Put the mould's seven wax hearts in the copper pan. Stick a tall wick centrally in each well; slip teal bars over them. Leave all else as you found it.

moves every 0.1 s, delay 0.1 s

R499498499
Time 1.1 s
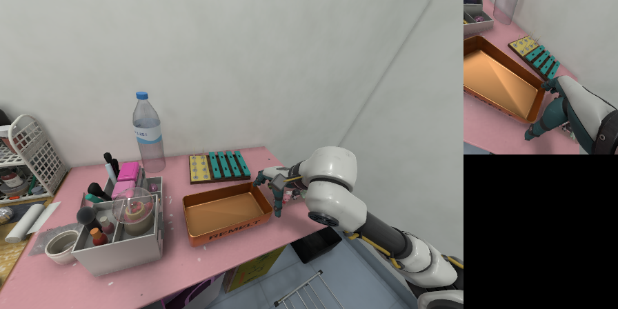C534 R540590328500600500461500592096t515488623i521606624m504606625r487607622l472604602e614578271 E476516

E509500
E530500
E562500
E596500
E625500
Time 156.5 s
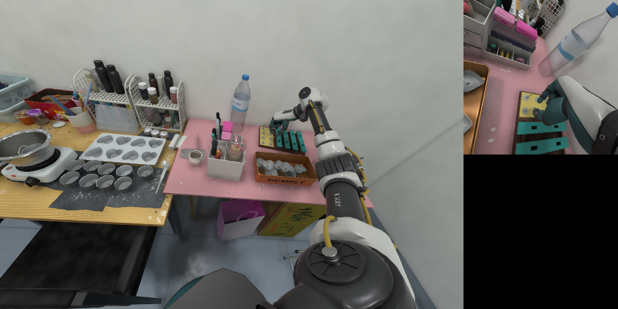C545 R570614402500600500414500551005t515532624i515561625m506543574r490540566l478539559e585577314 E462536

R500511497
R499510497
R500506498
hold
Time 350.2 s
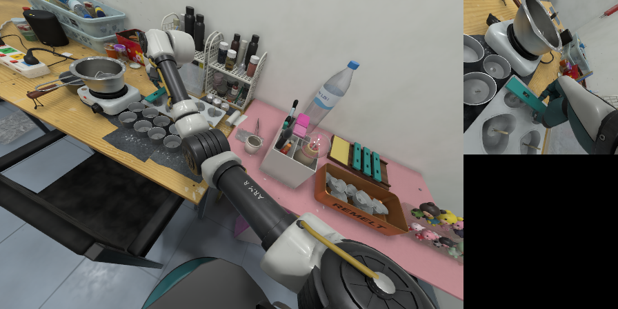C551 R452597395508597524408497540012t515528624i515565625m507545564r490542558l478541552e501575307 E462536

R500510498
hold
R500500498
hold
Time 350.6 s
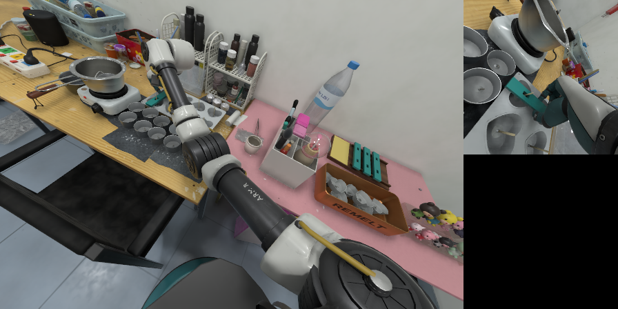C551 R452601394507597524408497540012t515528624i515565625m507545564r490542558l478541552e502578306 E462536

hold
Rt500503500i501496499
R500498499t500499500i500499500
Rt500498500i500502500
Rt500498500i500503500
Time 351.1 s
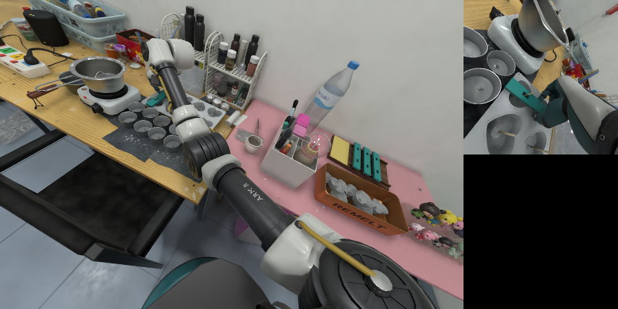C551 R452601395507597524408497540013t515527624i515565626m507545564r490542558l478541552e502578306 E462536

hold
hold
R500495498t500499500
R500489498
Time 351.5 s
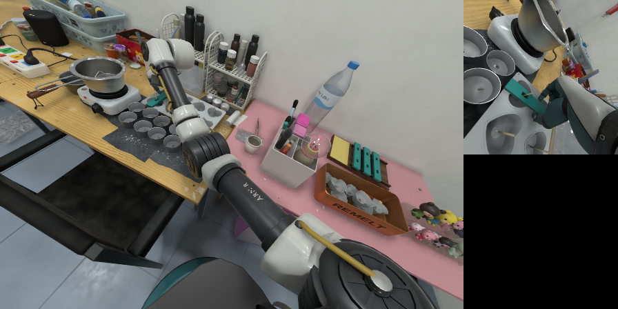C551 R452601395507597524408497540016t515526624i515568626m507545564r490542558l478541552e502578306 E462536

R502482498t501500500i500501500m500499503r500500502l500500502
R506479499501500500500m500499506r500497503l500500503
R515474500m499499507r500498506l500500503
R527469501501499500500m499500506l501498505
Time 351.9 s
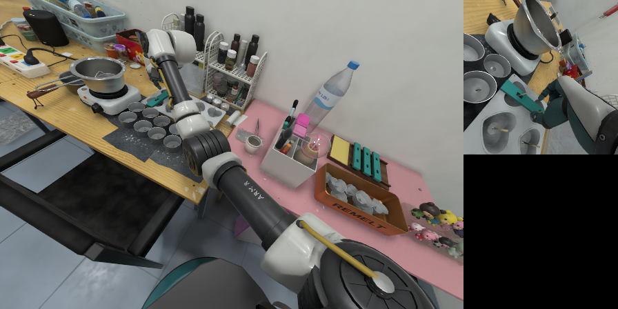C551 R453595395507597525408497540016t515525624i515569626m507543569r490540560l478541554e502576307 E462536

R536463503501499500500t500499500m500500502l501498503
R542461503501499500500m500500502r500500502l501499503
R543460503501500500500r500500502
R543461502501500500500l500500502
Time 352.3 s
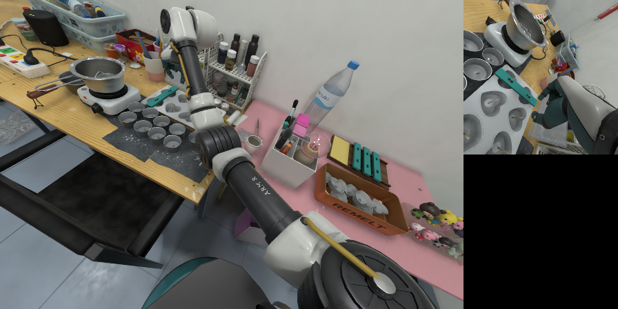C551 R468581396507596526408496539016t515525624i515569626m506543573r490540565l479539558e508575311 E462536

R544460502501499500500m500501501
R544460502501499499500
R544460502501500499500
R543460502502500500500
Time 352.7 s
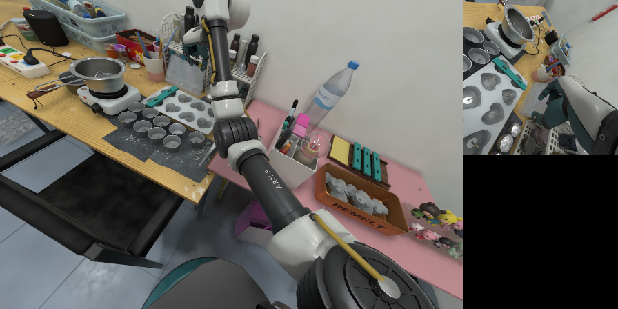C551 R485566398507596528408496538017t515525624i515569626m506544574r490540566l479539560e518570317 E462536

R544460501
R544460501501499500500
R543459500
R543458500501500500500
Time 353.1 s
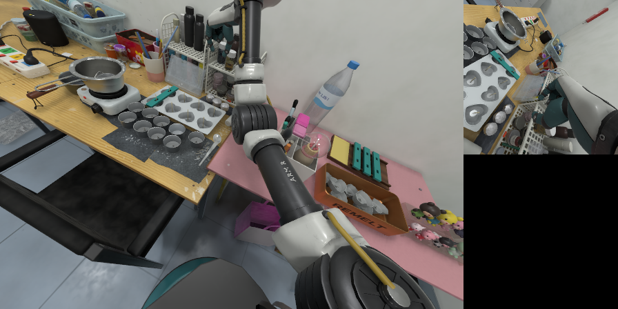C551 R503551399507595530407495537017t515525624i515569626m506544574r490540566l479539560e527561322 E462536

R543458500501500500500
R542459500502499499500
R541458499
R541458498
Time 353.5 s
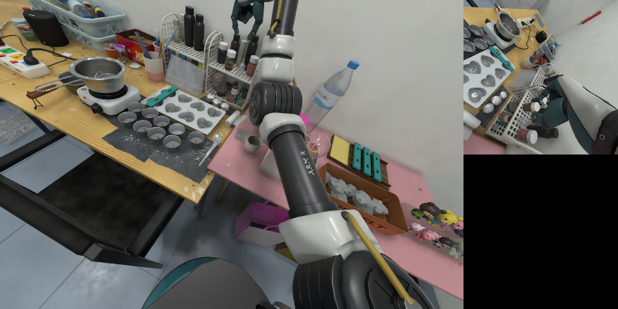C551 R520534399507595531407495536017t515525624i515569626m506544574r490540566l479539560e535547324 E462536

R537462498501500500500
R530468498
R519478498
R508489497
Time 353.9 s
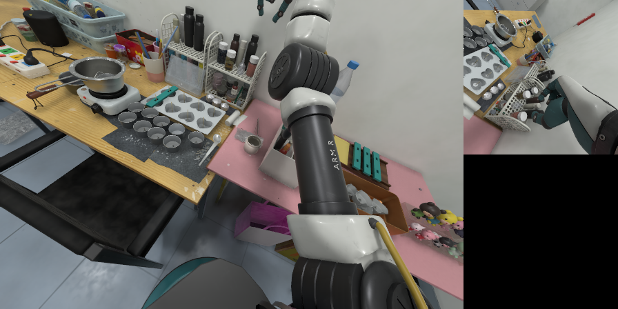C551 R534521400506595532407494536017t515525624i515569626m506544574r490540566l479539560e540529322 E462536

hold
hold
hold
B500500499
B498498491
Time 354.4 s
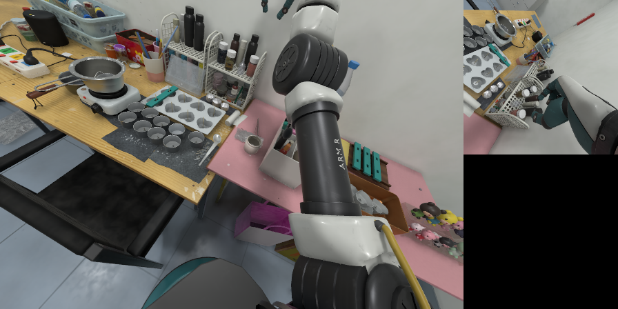C551 R535519399507594532407494536017t515525624i515569626m506544574r490540566l479539560e541525321 E462536

B495496477
R502498498 B492493460
B489491446
B486489435
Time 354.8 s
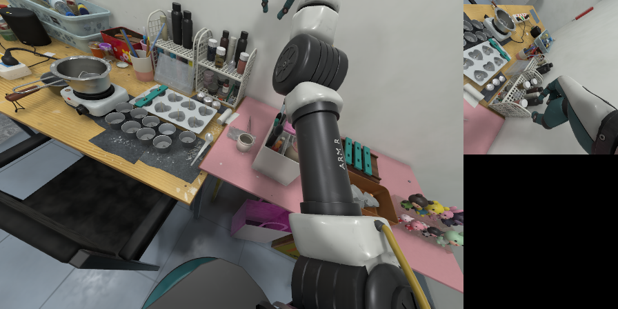C551 R536519399507594532407495536017t515525624i515569626m506544574r490540566l479539560e542525321 E462536

B484489430
B485489430
B486489432
B488491442
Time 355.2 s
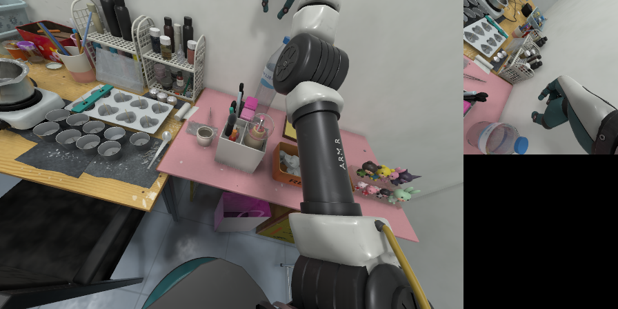C551 R536519399507594532407494536017t515525624i515569626m506544574r490540566l479539560e541525321 E462536

B490493453
B493495469
B497497485
hold
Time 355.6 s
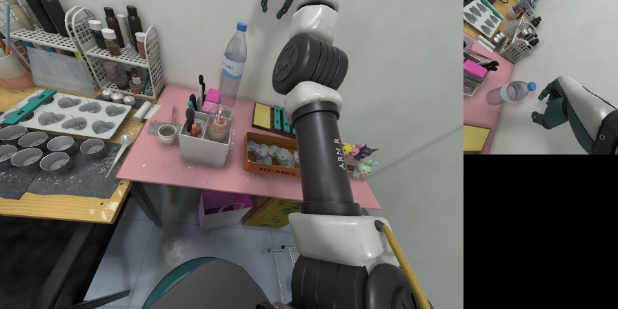C551 R535519400506594532407494536017t515524624i515569626m506544574r490540566l479539560e540525321 E462536

hold
hold
hold
hold
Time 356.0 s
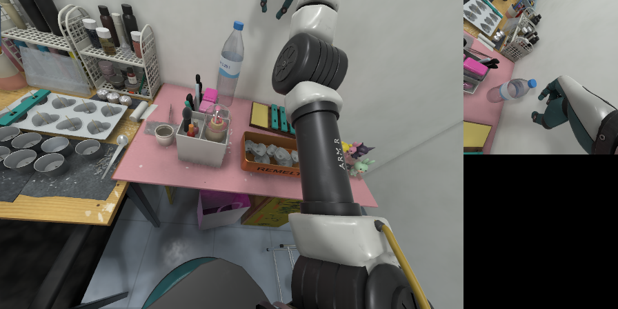C551 R535519400507594532407495536017t515524624i515569626m506544574r490540566l479539560e541525321 E462536

hold
hold
R506506500
R515516501500500501500
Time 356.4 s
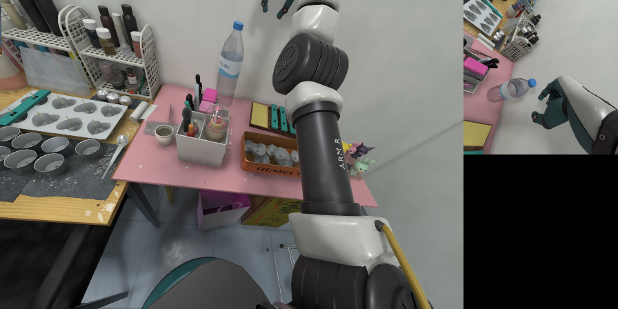C551 R535519400507594532407494536017t515524624i515569626m506544574r490540566l479539560e541525321 E462536

R527529503499499501500
R534537503498498501500
R537541501498498501500
R538543498498498501500
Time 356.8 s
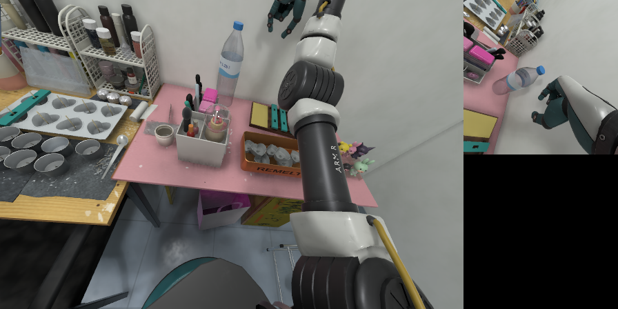C551 R546532401505595531406494535017t515524624i515569626m506544574r490540566l479539560e548535323 E462536

R538543494497497501500
R538543491496496501500
R537542489495496501500
R537542487495496500500
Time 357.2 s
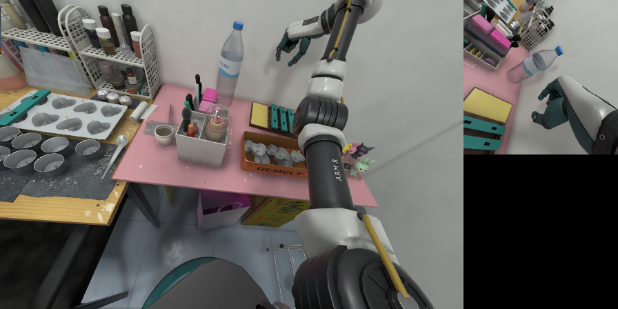C551 R562550400503596527405494531017t515524624i515569626m506544574r490540566l479539560e564549322 E462536

R538542485495495500500
R537540484494495500500
R538541484493495500500
R537541484493495499500
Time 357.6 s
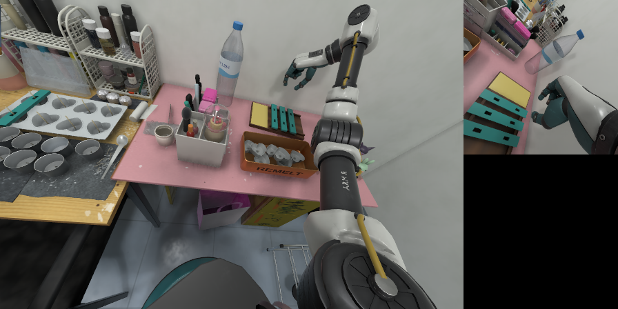C551 R577568394502598519403497525017t515524624i515569626m506544574r490540566l479539560e579557316 E462536

R535542484493495499500
R530542485494495499500
R520536489496496500500
R511528492498498500500
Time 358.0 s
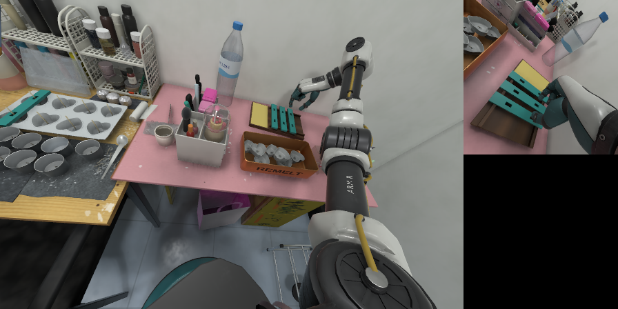C551 R590585389501599510402499518017t515524624i515569626m506544574r490540566l479539560e585558313 E462536

R503515495
R500504496500500499500
hold
hold
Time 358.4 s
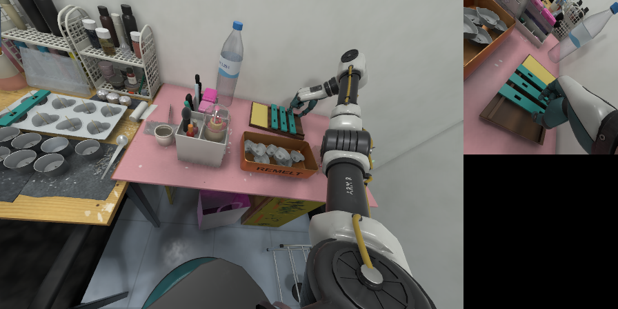C551 R592591388501600509401500517017t515524624i515569626m506544574r490540566l479539560e586560312 E462536

hold
hold
R500504495
R500510493499499500500
R501513493
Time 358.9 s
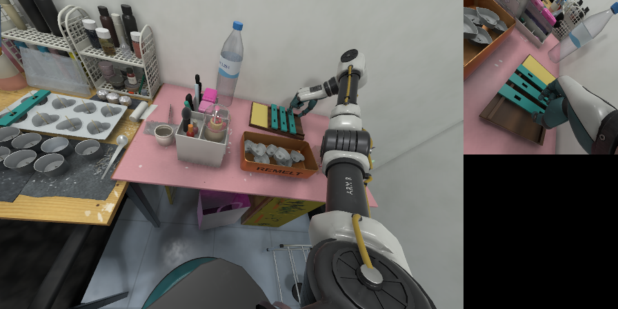C551 R592592388502600509401500517017t515524624i515569626m506544574r490540566l479539560e587560311 E462536

R500511495
R500509496
R499507496
R499504497
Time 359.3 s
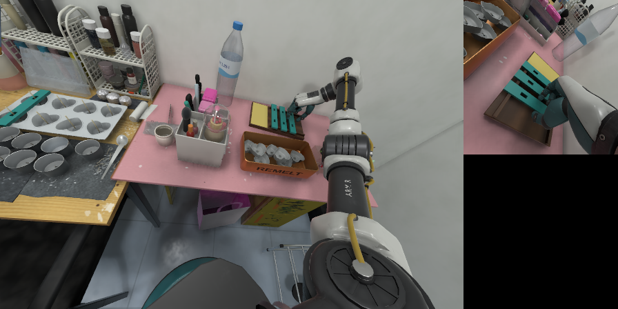C551 R593597387501600508401500516017t515524624i515569626m506544574r490540566l479539560e589562310 E462536

hold
hold
hold
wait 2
R498498495
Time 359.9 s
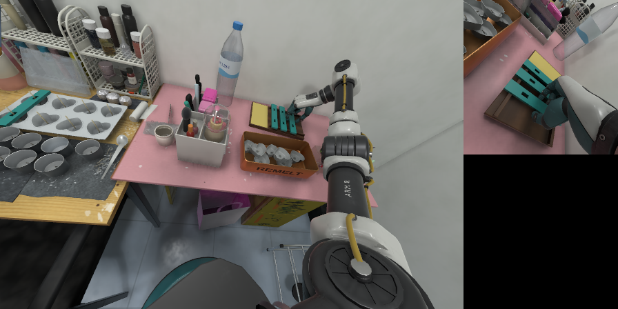C551 R593599388501600508401500516017t515524624i515569626m506544574r490540566l479539560e589563310 E462536

hold
R498498495
hold
hold
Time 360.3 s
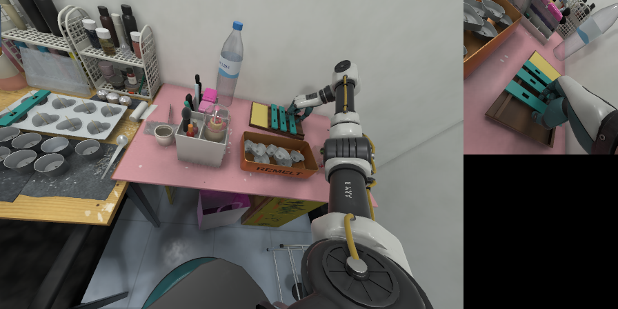C551 R593599387501600508401500516017t515524624i515569626m506544574r490540566l479539560e590563309 E462536

hold
R500498498t500504500i500494500
R500498499
Rt499504500i500494500
Rt500501500i500497499
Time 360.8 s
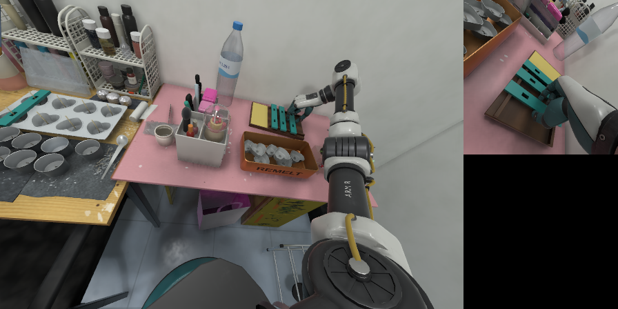C551 R593599388501600508401500516013t516527624i515566626m506544574r490540566l479539560e589563310 E462536

Rt500505499i501494498m500500499r500501499l500500498
Rt501507498i501492497m500500497r500500497
Rt501508498i501492498l501500497
Rm500500497r500500497
